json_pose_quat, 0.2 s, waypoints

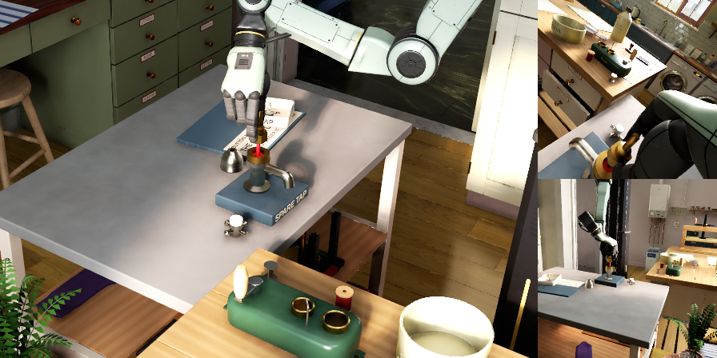R 436 303 163, -13 -2 -99, -44 90 4, 14, tips 19 33 148, 20 79 150, 8 54 76, -13 52 68. Base. Camera -597 1517 1029, 54 -66 -52, -76 -65 5
{"arm": {"position": [0.436, 0.303, 0.163], "rotation": [0.067, 0.227, -0.971, -0.004], "gripper": 0.014, "thumb": [0.019, 0.033, 0.148], "index": [0.020, 0.079, 0.150], "middle": [0.008, 0.054, 0.076], "ring": [-0.013, 0.052, 0.068]}, "base": [0.000, 0.000, 0.000]}

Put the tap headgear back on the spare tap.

{"arm": {"position": [0.436, 0.303, 0.160], "gripper": 0.000, "thumb": [0.020, 0.048, 0.144], "index": [0.022, 0.063, 0.146], "middle": [0.008, 0.053, 0.076], "ring": [-0.013, 0.051, 0.068]}}
